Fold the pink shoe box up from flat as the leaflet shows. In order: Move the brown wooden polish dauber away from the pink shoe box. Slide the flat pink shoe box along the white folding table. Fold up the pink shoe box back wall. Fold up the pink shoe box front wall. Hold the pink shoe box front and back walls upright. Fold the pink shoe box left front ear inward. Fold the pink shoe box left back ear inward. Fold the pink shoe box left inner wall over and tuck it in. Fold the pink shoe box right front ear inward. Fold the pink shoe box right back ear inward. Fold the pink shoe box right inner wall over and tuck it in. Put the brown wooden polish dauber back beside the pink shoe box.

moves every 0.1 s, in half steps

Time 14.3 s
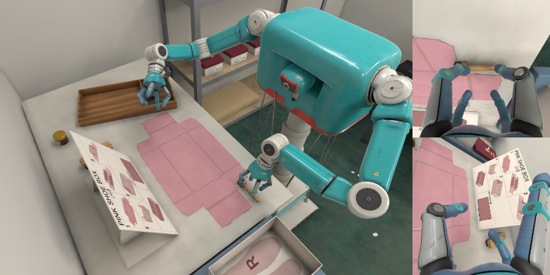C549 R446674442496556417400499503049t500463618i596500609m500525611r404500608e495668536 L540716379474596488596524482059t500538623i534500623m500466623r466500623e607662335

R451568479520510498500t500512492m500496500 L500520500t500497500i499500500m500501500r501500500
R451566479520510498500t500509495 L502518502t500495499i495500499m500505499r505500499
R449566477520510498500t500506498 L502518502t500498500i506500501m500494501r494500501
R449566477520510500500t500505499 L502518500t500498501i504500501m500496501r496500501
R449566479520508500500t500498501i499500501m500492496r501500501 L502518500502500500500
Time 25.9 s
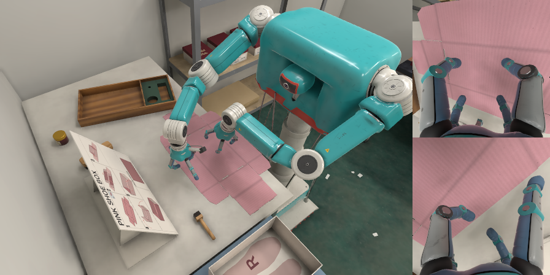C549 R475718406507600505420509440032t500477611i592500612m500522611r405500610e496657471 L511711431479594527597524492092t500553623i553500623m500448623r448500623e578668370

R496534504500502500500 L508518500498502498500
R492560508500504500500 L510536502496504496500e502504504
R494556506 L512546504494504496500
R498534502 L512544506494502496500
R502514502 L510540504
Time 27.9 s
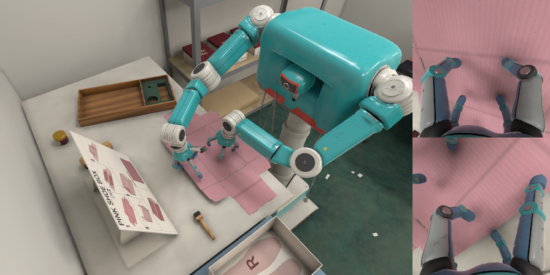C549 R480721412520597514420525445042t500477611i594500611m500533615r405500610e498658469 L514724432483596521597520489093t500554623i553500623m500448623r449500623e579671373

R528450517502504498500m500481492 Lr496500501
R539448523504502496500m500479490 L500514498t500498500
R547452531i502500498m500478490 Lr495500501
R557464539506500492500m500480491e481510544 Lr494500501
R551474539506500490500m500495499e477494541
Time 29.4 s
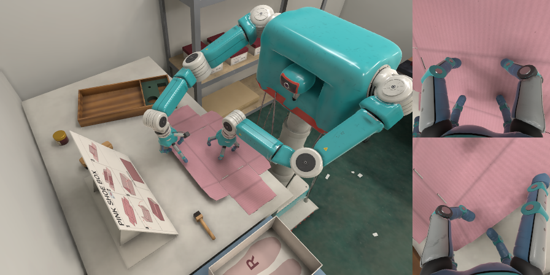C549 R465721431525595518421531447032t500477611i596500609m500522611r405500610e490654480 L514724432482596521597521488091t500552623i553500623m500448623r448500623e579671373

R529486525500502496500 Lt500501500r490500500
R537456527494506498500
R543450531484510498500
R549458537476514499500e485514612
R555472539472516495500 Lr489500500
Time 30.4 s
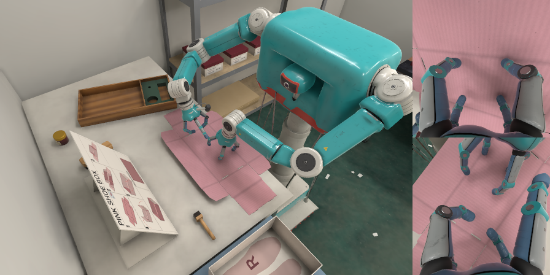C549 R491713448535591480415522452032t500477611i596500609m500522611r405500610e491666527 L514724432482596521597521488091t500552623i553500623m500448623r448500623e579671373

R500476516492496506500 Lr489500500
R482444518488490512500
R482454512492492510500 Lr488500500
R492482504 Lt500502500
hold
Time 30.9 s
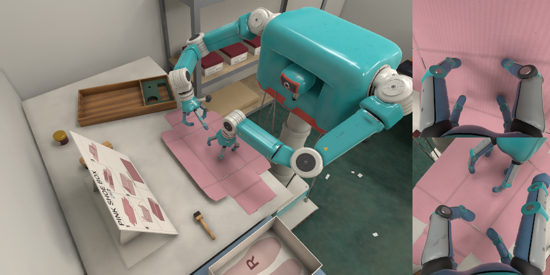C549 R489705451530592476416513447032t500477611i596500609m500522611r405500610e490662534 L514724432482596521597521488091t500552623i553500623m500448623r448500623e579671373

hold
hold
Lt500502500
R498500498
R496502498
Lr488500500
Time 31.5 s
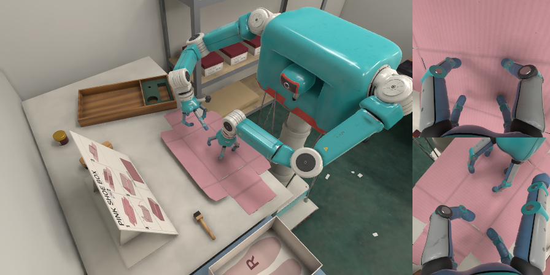C549 R488705451530592476416514447032t500477611i596500609m500522611r405500610e490662533 L514724432482596521597521488091t500553623i553500623m500448623r447500623e579671373

hold
Lt500503500
Lr487500500
R488500488504498502500t500493500m500507500
R461506465512496508500t500489504m500514506
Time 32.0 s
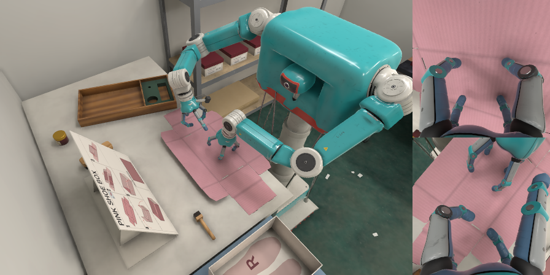C549 R487705450530593477416514447035t500476611i596500609m500524611r405500610e489662531 L514723433482596521597521488093t500554623i553500623m500448623r447500623e579671373

R443510445520494514500t500488506 Lr488500500
R437510439522494515500 Lt500500501
R437516443522494513500
R439530447524494511500 Lt500499500
R447544455524494509500
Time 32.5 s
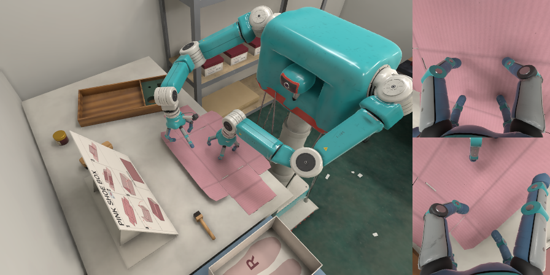C549 R471711436519598499418516445059t500464617i596500609m500536617r405500610e484657504 L514723432482596521597521488094t500555624i553500623m500448623r447500624e579671373

R455558465522492505500
R467562477518494502500 Lt500499500
R486554490512498498500 Lr487500499
R502536504508500494500
R518514516508500490500
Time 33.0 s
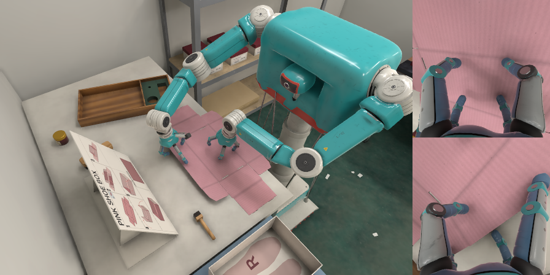C549 R465725431520597515421525445059t500464617i596500609m500536617r405500610e489657484 L514723432482596521597521488092t500554623i553500623m500448623r447500624e579671373

R524490519508500488500 Lt500499500
R520466514508502490500
R520452512504506494500 Lr487500498
R526446515494508500500
R537450525486510504500
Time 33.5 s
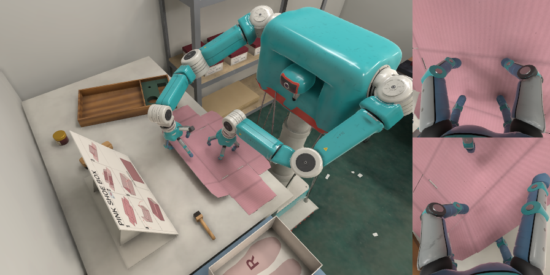C549 R471716435527595516420531448061t500464617i596500609m500538618r405500610e487657492 L514724432482596521597521488092t500553623i553500623m500448623r447500623e579671373

R549456533480514504500m500498499e486510600
R555468537476516499500
R557480539472516491500m500495499
R555492539470514485500m500494499
R551502539472510481500m500494498
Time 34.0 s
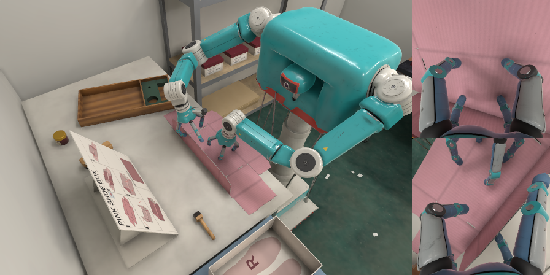C549 R486709445530595490414522454062t500464617i596500609m500540618r405500609e487663520 L514724432482596522597521488092t500553623i553500623m500448623r447500623e579671373

R545510533480506482500m500493498
R535514525490502490500 Lr487500500
R519496522494498500500m500494499
R495460522492492508500
R482446520492490510500m500496499
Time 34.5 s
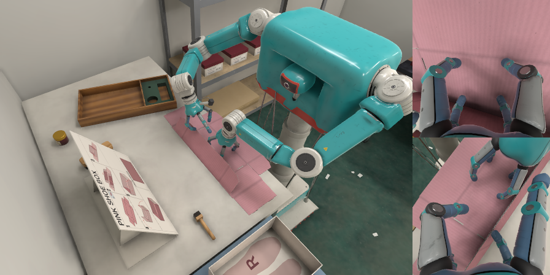C549 R493707452534591478415520451057t500464617i596500609m500535616r405500609e492664534 L514723432482596522597521488092t500553623i553500623m500448623r447500623e579671373

R488468510496494506500m500499500
Rm500502501
Rm500503501
Lr488500499
Rm500502500
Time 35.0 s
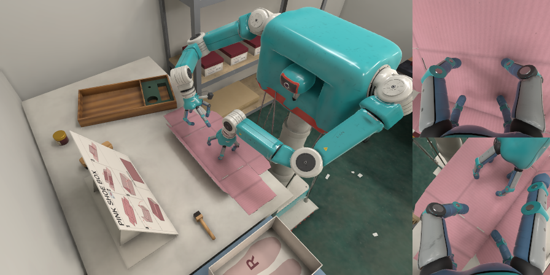C549 R492703454532592477416517448058t500464617i596500609m500535617r405500609e491662535 L514723433482596521597521488092t500553623i553500623m500448623r447500623e579671373

Lt500499500i498500500m500503501r492500500
R506502500496498510500 L498496494t500490500i490500500m500511501r507500501
R518504502491498524500 L500472492t500488500i488500500m500513500r512500500
R528506503487498530500 L509462472502502500500i488500500m500512500r511500500
R536508505487496530500 L525476443t500495500i488500500m500510500r511500500
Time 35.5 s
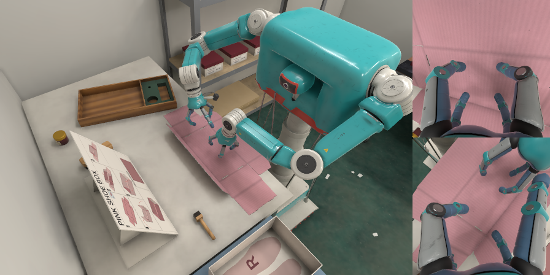C549 R494704454519594472415501447059t500464617i596500609m500536617r405500609e493663540 L515719429483596522597520487069t500542623i542500623m500459623r456500623e579670369

R554514507493496530500 L532490423498502498500t500496500i495500500m500505500r510500500
R574520506503498526500 L532494419498502496500t500495500i495500500m500504500r505500500
R586526508510500518500 L506496430498502498500t500495500r505500500
R592528512516500510500 L469500449t500497499i496500499m500504499r504500499
R594532512518500508500 L461512469t500485496i479500493m500522493r523500493
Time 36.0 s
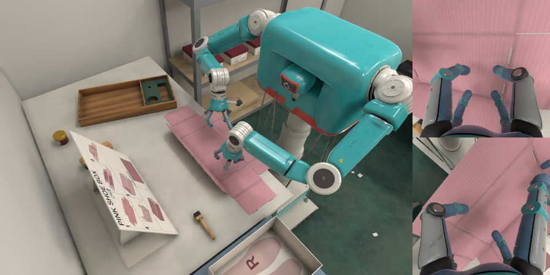C549 R514711456500597476418486444059t500464617i596500609m500536617r404500609e498671538 L517718410484597521597519486056t500536623i534500623m500466623r465500623e586669357

R592536510518500508500 L480526488t500497499i496500499m500504499r505500499
R580542506512502516500 L496528498t500502501i505500501m500495501r496500501
R564552504505502526500 L500524500i510500503m500489503
R542556501497502530500 L500518502
R524554497491502530500 L502512502
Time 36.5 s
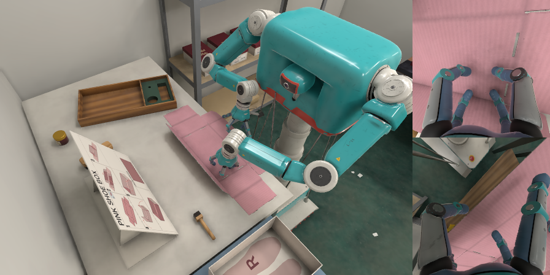C549 R533724457481597484420476445059t500464617i596500609m500536617r404500609e509685528 L514725408484597521597519486052t500533623i533500623m500467623r468500623e585670360

R512536498491502522500 L502512502r497500500
Lr497500501
hold
Lt500502501r496500501
Lt500502502
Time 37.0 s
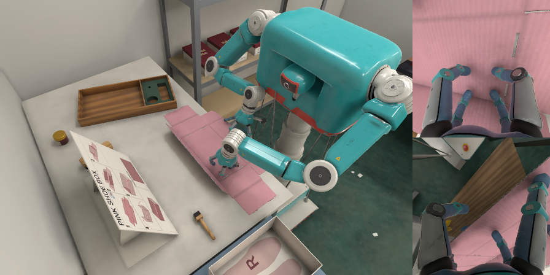C549 R534729457472594480423466447059t500464617i596500609m500536617r404500609e512687529 L514725408485597520597518485053t500533622i533500623m500467623r468500622e585670360

Lr495500502
Lt500503502
Lr495500502
Lr494500502
hold
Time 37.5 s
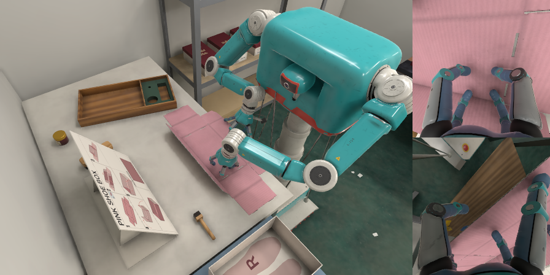C549 R534729457472594480423466447059t500464617i596500609m500536617r404500609e512687529 L514725408485597520597518485053t500532623i533500623m500467623r468500623e585670360

Lt500504502
Lr493500502
R494498496
R476500483 Lt500505501r492500501
R463496475e478488483
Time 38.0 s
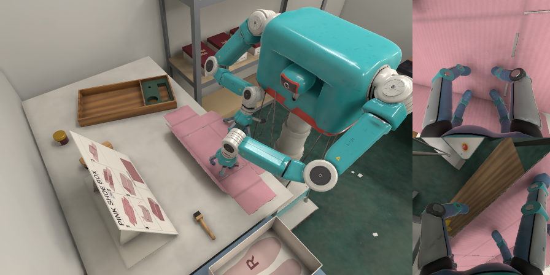C549 R532729455472594480423466447059t500464617i596500609m500536617r404500609e511687528 L514725408485597520597518485053t500532623i533500623m500467623r468500623e585670360

R476480483
R490460494500498500500 Lr491500501
R492448494 Lt500505502r491500502
R484442488502496500500
R475440479504492494500 L502512500t500506502
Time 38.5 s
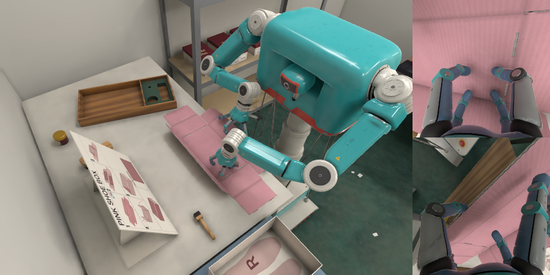C549 R527719452472594480424466445061t500462618i596500609m500536617r404500609e506684523 L514725408485597520597518485053t500533623i533500623m500467623r467500623e585670360

R465444471502490486500t500502499
R453454465500486480500 Lr491500502
R445464461493484476500t500504498e460458505
R441476459485486474500e471462523
R441490459477488475500t500504498 Lt500507501
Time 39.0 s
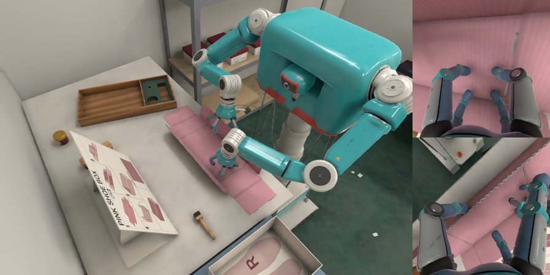C549 R515708442493596474426477436061t500462617i596500609m500536617r404500609e496675523 L514725408485597520597518485053t500533623i533500623m500467623r467500623e585670360

R445502463474490481500
R449510467476494485500t500504499
R459514475486498490500
R470504487496500494500
R478468509504506492500
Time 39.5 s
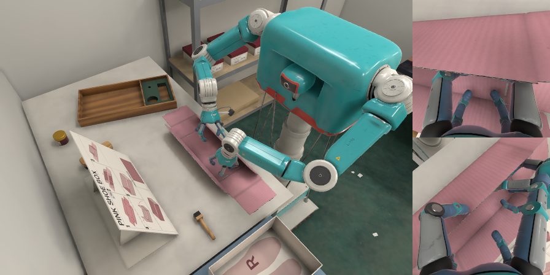C549 R503710434508591458427477436059t500464616i596500609m500536617r404500609e496673528 L514725408484597520597519485053t500533623i533500623m500467623r466500623e585670360

R487440530506512488500 Lr491500502
R499442544494508486500 Lt500508501
R511454552480504486500t500498501 Lt500508502
R515458556476502489500
R513462548478500491500r499500499
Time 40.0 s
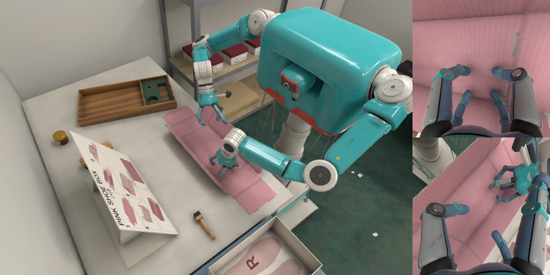C549 R504696446515585449420480443058t500465617i596500609m500536617r404500609e498667543 L514725408484597520597519486053t500533623i533500623m500467623r466500623e585670360

R507478526488500494500
hold
hold
hold
hold
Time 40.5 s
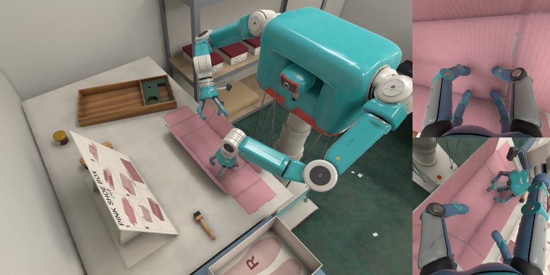C549 R505693449517581444420479444059t500464617i596500609m500536617r405500610e500666549 L514725408484597520597519485054t500533623i533500623m500467623r466500623e585670360

hold
Rt500494503i502500499m500506503r498500498 Lr490500502
Rt500473505i504500496m500526505r495500495 Lt500508501
Rt500449496i507500493m500551496r492500492
Rt500444482i508500491m500555484r491500490
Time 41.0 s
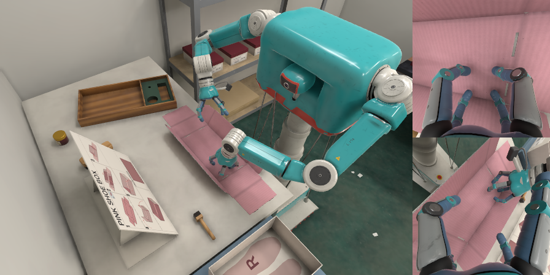C549 R505693449517581445420479444113t500436622i599500606m500562622r402500607e500666549 L514725408484597520597519485054t500534623i533500623m500467623r466500623e585670360

Rt500460478i506500493m500542478r493500492
Rt500481484m500523482
Rt500493492
hold
R500500500 Lt500507502
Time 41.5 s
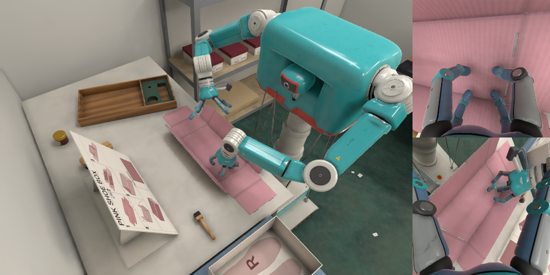C549 R505693449517581445420479444126t500397601i603500601m500604601r397500602e500666549 L514725409484597520597519485054t500534623i533500623m500467623r466500623e585670360

R502526504498500502500
R502560508496498508500 Lt500506502
R500574506500498510500
R496570500506500506500
R474546483508502500500
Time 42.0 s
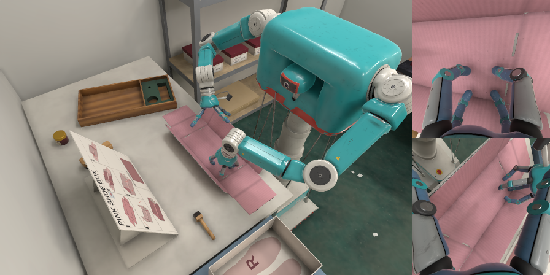C549 R504708450514583445422475443126t500397601i603500601m500604600r397500601e505671550 L514725409484597520597519485054t500534623i533500623m500467623r466500623e585670360

R445516461510502498500
R427510448510502496500 Lt500506501
R417522442508502498500
R433540456512500496500 Lr491500502
R465542475514500488500 Lt500505501
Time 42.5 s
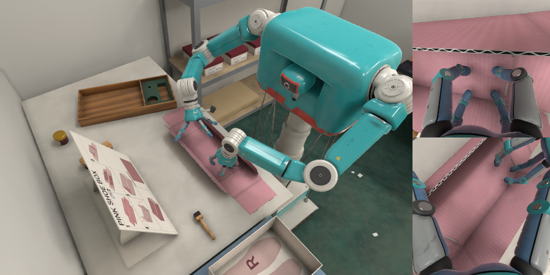C549 R488714438519587455420488442126t500396600i603500601m500604600r397500601e496671532 L514725409484597520597519485054t500534623i533500623m500467623r466500623e585670360

R492522494514500486500
R506510504510500490500
R516496512500502490500
R531486521490502490500t500498498 Lr492500502
R539484527484500486500
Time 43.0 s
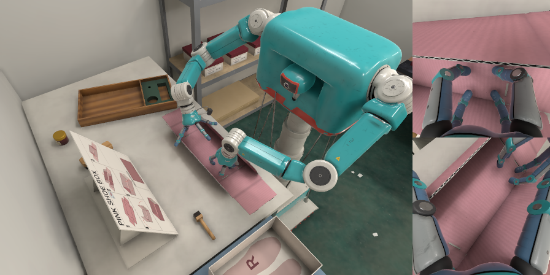C549 R490716440529586458419500442126t500396600i604500601m500604600r397500601e496672531 L514725409484597520597519485054t500534623i533500623m500467623r466500623e585670360

R541486527480500480500m500502498 Lt500504501
R531490521475500477500t500498497
R520494516473500475500m500502497
R510496510482502480500t500498497m500503496 L504482504508492500500
L506436508516480502500
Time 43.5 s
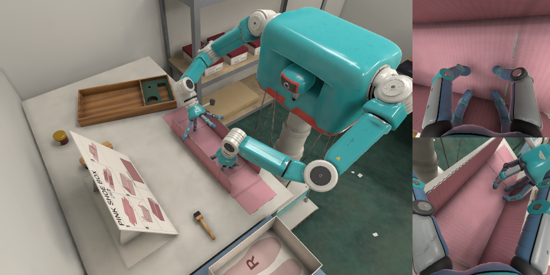C549 R497712444543569442419502441126t500395599i604500601m500604600r396500600e504676541 L514723409484596521598519488057t500536624i533500623m500467623r462500624e585670359

R504502502 L506402512522474503500t500499500r501500500e511488470
Rm500503496r499500498 L510398512522474503500t500497499r506500498
L516416506518472504500t500497499r507500498
L526438497518470504500
L534456489516468504500t500499500
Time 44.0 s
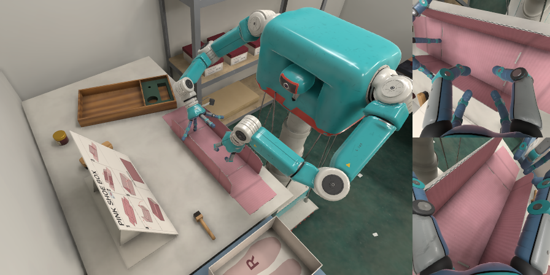C549 R497712444543569443419502441126t500395599i604500601m500604600r396500600e504676541 L518700411473590534596522518055t500535623i533500623m500467623r465500623e591669352

Rr498500497 L540470485514466504500
Rm500503495 L542480485514466504500
L544484483514468504500
Rr497500497 L544488481514468504500
Rm500503495 L544488481512466504500
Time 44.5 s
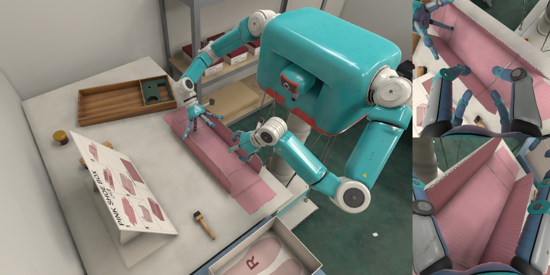C549 R497712444543569443419502441126t500395599i604500600m500605599r396500600e504676541 L529695406458584535584521551054t500534623i533500623m500467623r466500623e606676347

L544488481512466504500
Rr497500496 L546488481514466504500
Rr497500496 L544488481512468506500
L544488483512468506500
Rr497500495 L532492487510478502500
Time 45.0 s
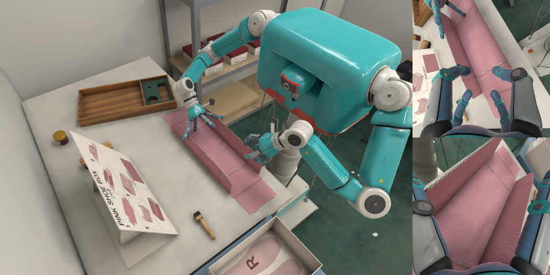C549 R497712444543569443419502441126t500395599i604500600m500605599r396500600e504676541 L541691400444577529562516577054t500534623i533500623m500467623r466500623e624683347

L512496496504492500500
L500498500500498500500
hold
Rm500504494
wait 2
Rr497500495 L500500502
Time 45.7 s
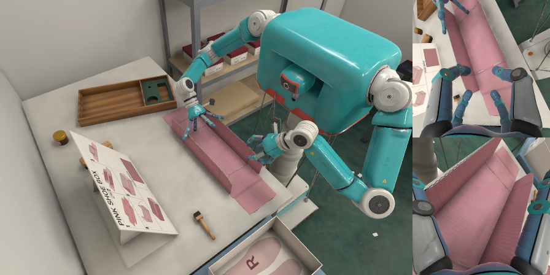C549 R498712444544569442419502441126t500395599i604500600m500605599r395500599e504676541 L542691399443577528559514580054t500534623i533500623m500467623r466500623e626684348

hold
hold
hold
Lt500503501i506500502m500497501r495500501
Lt500514503i524500503m500486503r479500503
Rt500499499r496500495 Lt500524503i539500498m500472503r461500498
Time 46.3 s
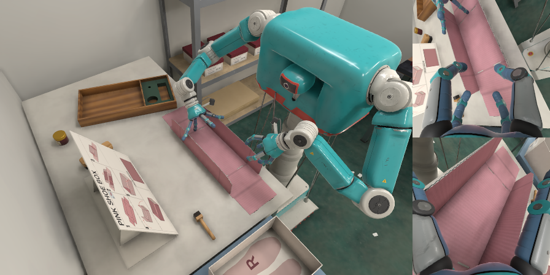C549 R498712444544569442419502441126t500395599i604500600m500605599r395500599e504676541 L542691400443577528559514580071t500543626i547500626m500458626r453500626e626684348

Lt500532499i553500485m500467499r447500486
Li536500487m500474496r463500487
Rt500498497 Lt500514497i519500490
Rm500504493r495500493 Li510500492m500494498r490500493
Rt500498497 Lt500503499i507500494r493500494
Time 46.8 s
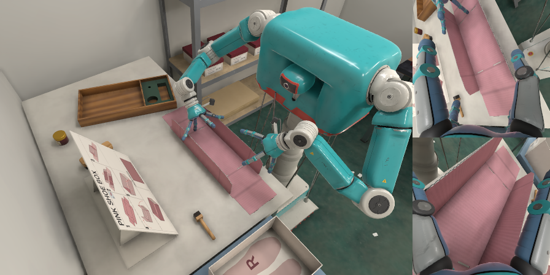C549 R498712444543570443419502441126t500395599i604500600m500605599r395500600e504676541 L542691400443577528559514580126t500572624i593500611m500428623r408500612e626684348

Rr495500493 L500498502t500499500m500502500
L495494530504504498500t500488500m500511500
Rr495500493 L490490570510512494500m500512500
L486488592512516490500t500490499m500511499
L486492596514514490500t500493499m500511499
